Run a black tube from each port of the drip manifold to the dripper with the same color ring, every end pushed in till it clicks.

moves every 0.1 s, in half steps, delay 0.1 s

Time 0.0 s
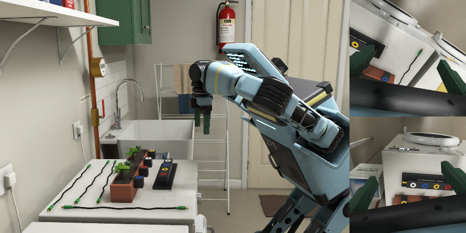C512 R533582631500600500520500402110e547547704 L524578553500600500521500402110e573538495

hold
B504497505
B513491518
B524483534
B533477546
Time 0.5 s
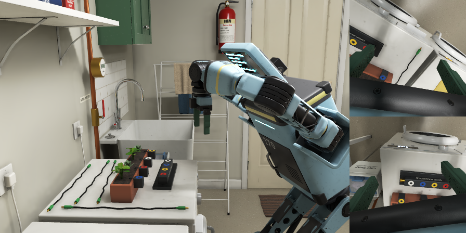C512 R529582628500600500523500403110e542547703 L523578550499600500525500403110e573538495

B537475551
B535476549
B528481539
B517488524
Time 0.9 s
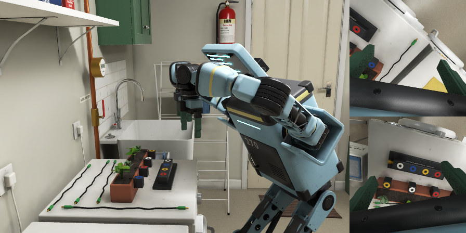C512 R507583619501600500537500407110e511547694 L512578541500600500539500408110e572538493

hold
hold
hold
hold
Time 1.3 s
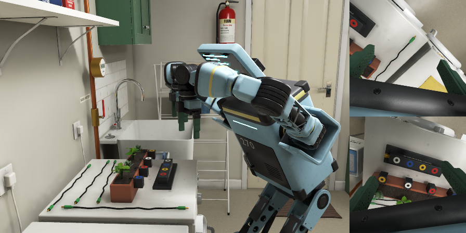C512 R504582617500600500540500408110e502547691 L512578539500600500541500409110e571538493

hold
hold
hold
hold
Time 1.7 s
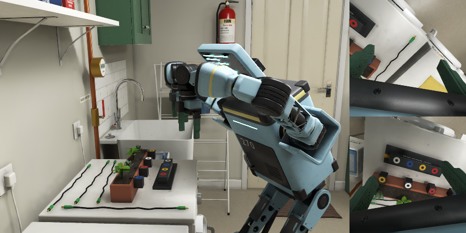C512 R504582617500600500540500408110e502547691 L511578539500600500541500409110e571538493

hold
hold
R472504504498514502500 L508524501508488501500
R444508507497530504460 L517550504515474504460
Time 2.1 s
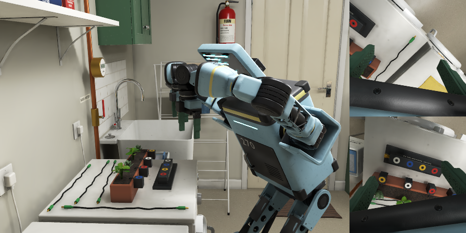C512 R503582617500600500539500408110e502547691 L511579539499600501542501409110e571538493

R418514509497542506460 L521572505521462505460
R401516513497550508460e499510508 L523584507527456507460e539542442
R393516516497554510460 L523588509529452508461e545544442
R391516518498556512466 L520582514529450508500e540546450
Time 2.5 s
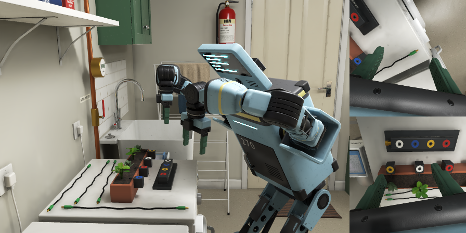C512 R484586620495600499506499400072e502550693 L516595540492598517566518427073e577546482

R388518521498556514500 L512576517531452506500e535544459
R384518525498556514500 L507570519531452506500
R383516531502556516500 L497560525529450506500
R384518537504554518500 L484546532531450506500
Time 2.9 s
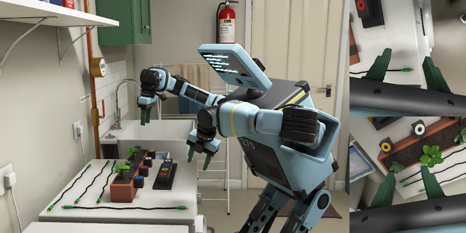C512 R460590625485599503464497407045e500552692 L518612544477592533586535463056e585555473

R393522542506554517500 L460520546531452504500
R403526545510554513500 L439492554533454502500
R417532545509556509500e485502462 L424458552534454500500e459486527
R431538543509556507500 L420434539534454498500
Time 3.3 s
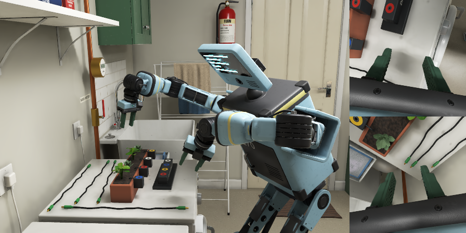C512 R438595635479596516430497429045e497554686 L508614554462582543591541505056e582559473

R447540541509556505500 L424418524536454497500
R455546538508556503500 L431412513536454497500
R458558536508556501500 L434406505536456497500
R462572535508554499500 L436404500538456495500e492470519
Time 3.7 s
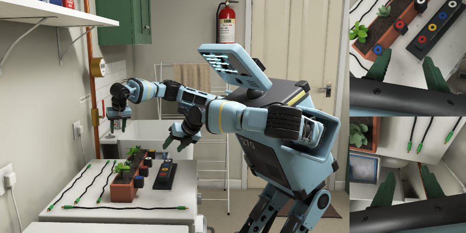C512 R426604644487594530406499465045e493557677 L492596559447570548583531546056e576554478

R468592530506546499500 L437404494538456495500e495464521
R472602520504534499500 L442406491536460495500e495468521
R483592510504520499500 L455422492530466496500e496472519
R492570503502508502500 L467442492522474497500
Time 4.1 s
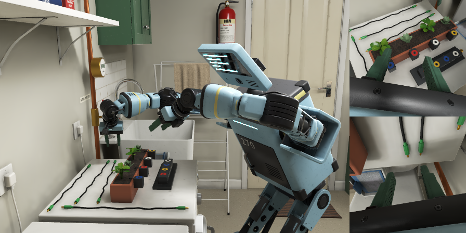C512 R420625650499593537400501496045e489568666 L479575558435559547565511575056e575548483

R496536501 L483466494512486500500
hold
hold
hold
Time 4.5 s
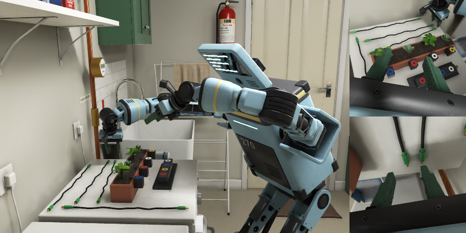C512 R419632650499593538400500497045e488573664 L476569557431556546558505581056e574545485

hold
hold
R503520510500500498485
R506542517500502498500
R504556518 L498502500
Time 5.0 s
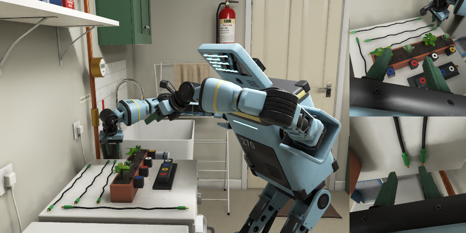C512 R419634652500593537400500498031e488574665 L476569557431556546558505581056e574545485

R502556512
R501544506
R500530502
R500514500
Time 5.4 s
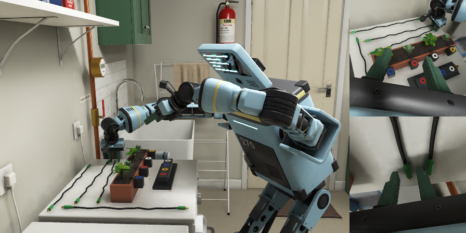C512 R420645654500593537400501498030e488579667 L476569557431556546558505581056e574545485

hold
R500500498
R500500498500500500470
hold
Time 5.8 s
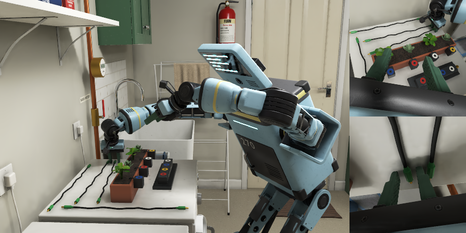C512 R420646654500593537400501498030e488580667 L476569557431556546558505581056e574545485

hold
hold
hold
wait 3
R500472498496500502500 L498498502
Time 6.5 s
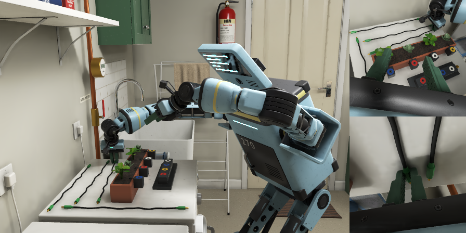C512 R420646654500593537400501498011e488580667 L476569557431556546558505581056e574545485

R501440494493502505500 L499498504
R504410487485504508500 L499498508
R507394477479506513500 L497500508
R508386467474508516500 L495502507
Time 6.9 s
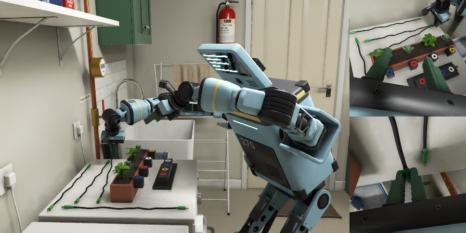C512 R420631652495595530400495500011e489573672 L475569558431556546558505581056e574545485

R511386460470508516500e520444542 L493502507
R512388454466508519500 L493504507
R513390448462510521500 L493504507
R515390446460510521500 L491504509
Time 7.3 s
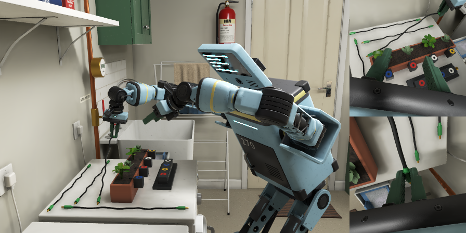C512 R422607642483598507402482509012e493562682 L474570560431556546558505581056e572545487

R521390445462510517500 L491506509
R531394446461508511500 L489506507
R542396448462504505500 L489506507
R550396453464502499500 L489508509
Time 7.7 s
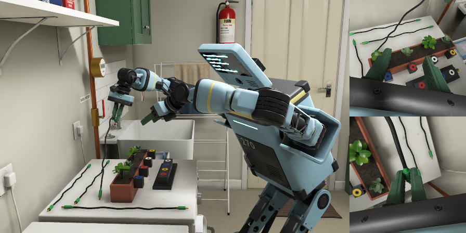C512 R428583630471594481406475523012e498556689 L472571562431556546558505581056e570545489

R559398458464502491500e515472510 L491508509
R565402459466500486500e515472508 L491508507
R571402460465496482500 L491506505500500498500
R576406464467494478500 L491506505
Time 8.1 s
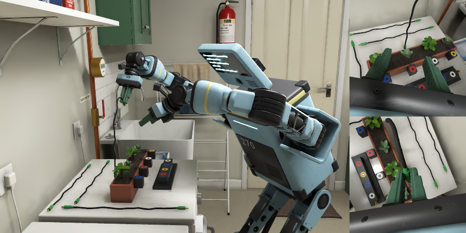C512 R441560620477587457405489529012e501550692 L470573563431556546558505581056e568546490

R578408468469492476500 L491508507
R583408469470492474500 L493506505
R587408471470490472500 L495504505
R587410473470488472500e510482499 L495504505
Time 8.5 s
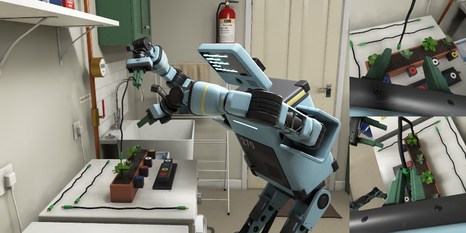C512 R459540613495577436404513523012e503547692 L468574565432557546558505581056e566546492

R583414475472488471500 L495504505
R570428481477490475500 L494504503
R553448487483492480500 L496504501
R528472494491496489500
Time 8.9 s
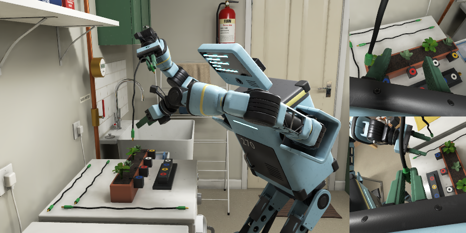C512 R476523608514562423407535511011e504543691 L467575565432557546558505581056e565547493

R508492497 L498500502
hold
L500500500
hold
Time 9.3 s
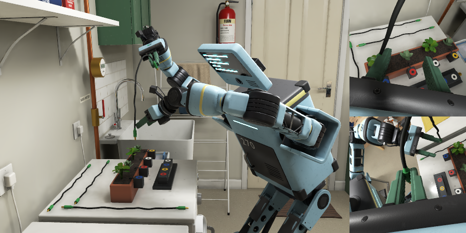C512 R478520607517559421408538509011e504543690 L466575566432557546558505581056e564547493

hold
hold
R500500502
B499498499
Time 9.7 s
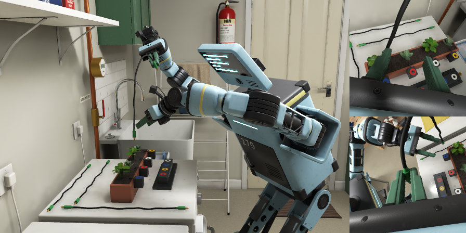C512 R478520607517560421408538509011e504543690 L466575566432557546558505581056e564547493

B495491498
B491482497
B488476495
B486472494
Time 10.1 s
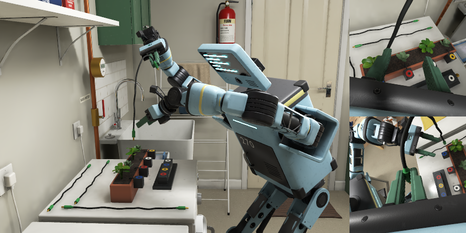C512 R478520613516560422408538510011e505543695 L466575572432557546559504581056e564547497

B486472494
B487476495
B491483496
B495491498
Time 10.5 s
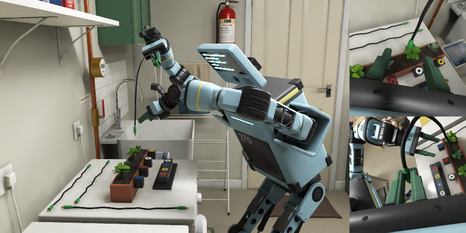C512 R479520630515559421408538512011e507543711 L467575588433557547560505580056e563547512

hold
hold
hold
hold
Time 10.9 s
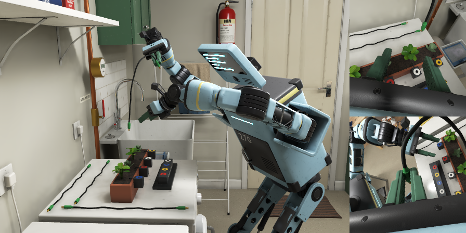C512 R479520630514560421408538512011e508543714 L467575589433557548560505580056e563547514

hold
hold
hold
hold
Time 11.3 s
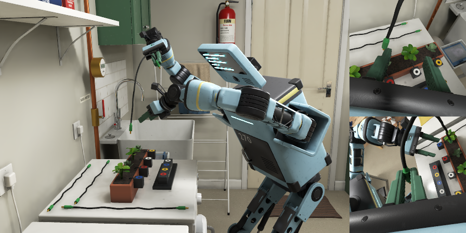C512 R479520631514560421408538512011e508543713 L467575589433557548560505580056e563547514

hold
hold
hold
hold
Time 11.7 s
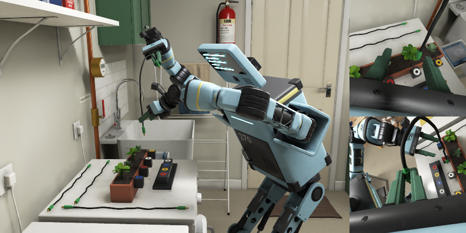C512 R479520631514560421408538512011e508543713 L467575589433557548560505580056e563547514

hold
hold
hold
hold
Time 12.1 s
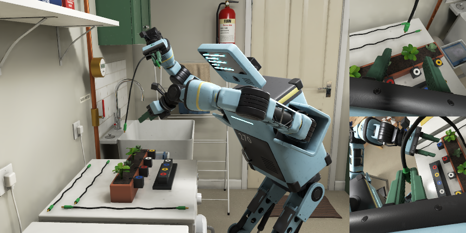C512 R479520631514560421408538512011e508543713 L467575589433557548560505580056e563547514

hold
hold
hold
hold
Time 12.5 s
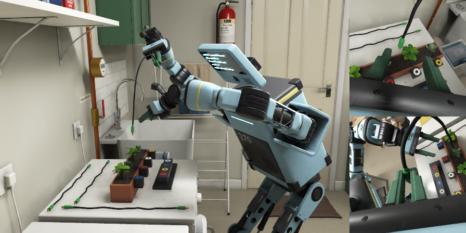C512 R479520631514560421408538512011e508543713 L467575589433557548560505580056e563547514

hold
hold
hold
hold
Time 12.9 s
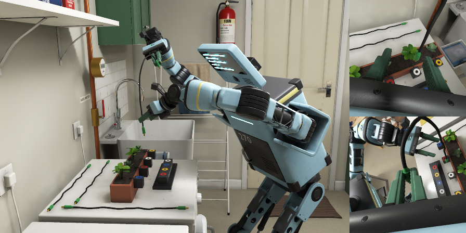C512 R479520631514560421408538512011e508543713 L467575589433557548560505580056e563547514

hold
hold
hold
hold
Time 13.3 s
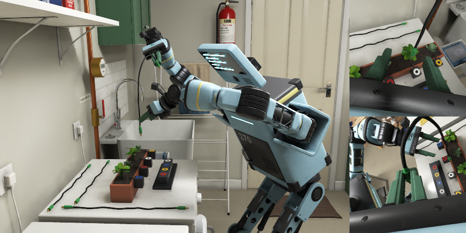C512 R479520631514560421408538512011e508543713 L467575589433557548560505580056e563547514

hold
hold
hold
hold
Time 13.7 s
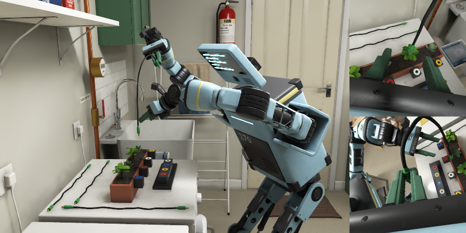C512 R479520631514560421408538512011e508543713 L467575589433557548560505580056e563547514

hold
hold
hold
hold
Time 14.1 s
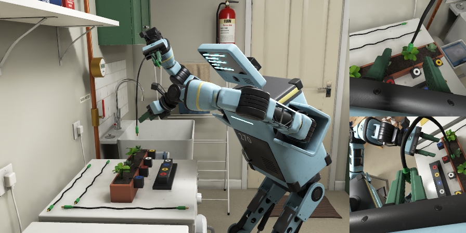C512 R479520631514560421408538512011e508543713 L467575589433557548560505580056e563547514

hold
hold
hold
hold
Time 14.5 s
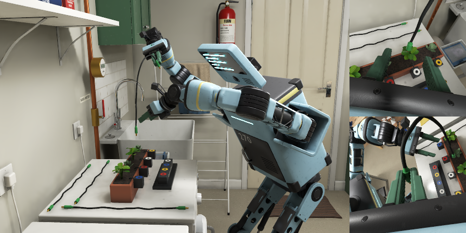C512 R479520631514560421408538512011e508543713 L467575589433557548560505580056e563547514

hold
hold
hold
hold
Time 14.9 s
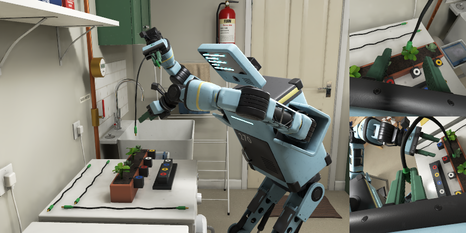C512 R479520631514560421408538512011e508543713 L467575589433557548560505580056e563547514

hold
hold
hold
hold
hold
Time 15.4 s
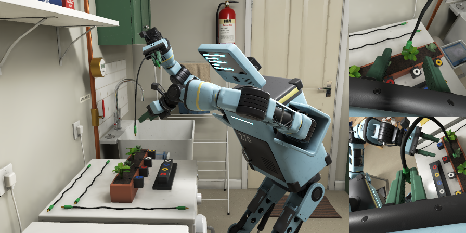C512 R479520631514560421408538512011e508543713 L467575589433557548560505580056e563547514

hold
hold
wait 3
L495508509498500498500
L490516515496500499500
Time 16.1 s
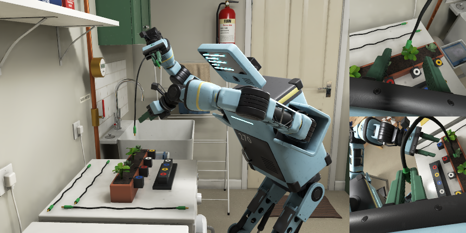C512 R479520631514560421408538512011e508543713 L467575589433557548560505580056e563547514

L492512513
hold
hold
hold
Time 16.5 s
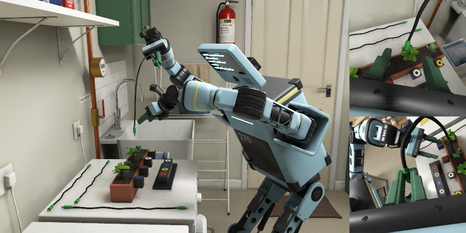C512 R479520631514560421408538512011e508543713 L465577592433558547560506580056e561547517

hold
L487524508498500500500
L472548518
L456554530498500500500
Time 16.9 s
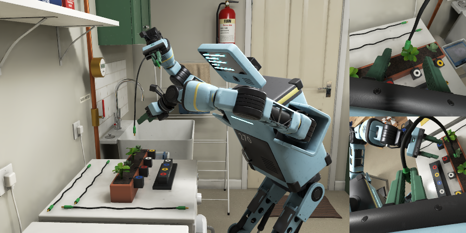C512 R479520631514560421408538512011e508543713 L464579592433558546560506580056e560548518

L448544537498498500477
L456530532
L471514522
L485502510
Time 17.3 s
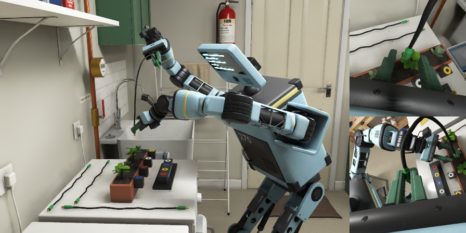C512 R479520631514560421408538512011e508543713 L454589599433559545560507580032e552554527

hold
hold
L500500500500500500468
L500500500
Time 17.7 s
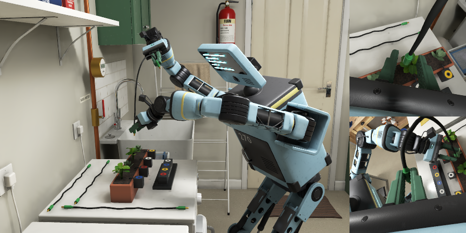C512 R479520631514560421408538512011e508543713 L452589600433559545560507580033e550555529

hold
hold
hold
hold
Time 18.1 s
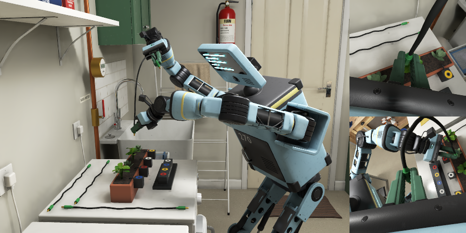C512 R479520631514560421408538512011e508543713 L452589600433559545560507580011e550555529

hold
R508528499497498504500 L505506505
R514560498491494509500 L511512511
R520586501488492514500 L514518514502498500500
R524604501486490516500 L516522516502496500500
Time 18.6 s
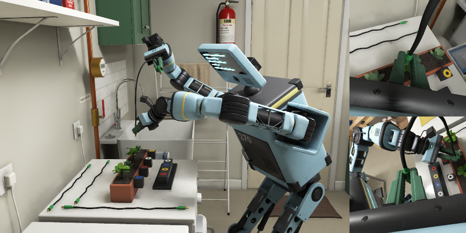C512 R481529630514557419406534508011e508548718 L454591602433559545559507580011e550554529

R526612499486490516500e523572568 L521524519502496500500e503482508
R526614497486490516500e528566563 L525526525504496498500e503482510
R526614499486490516500e532562556 L528528527504496498500e503484510
R524616499488490516500e535556550 L528528529504494499500e499490510
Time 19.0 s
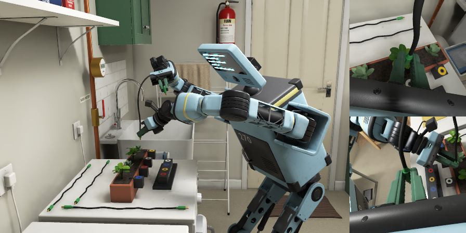C512 R487554630513550414402522498011e512564733 L459597607432558544557504582011e551551530

R524616499488492514500 L530526530504494499500e497498508
R522614497489492511500 L532524530504494499500e495504507
R522616499491492511500 L532524530
R520616499491494511500 L530522530502496500500
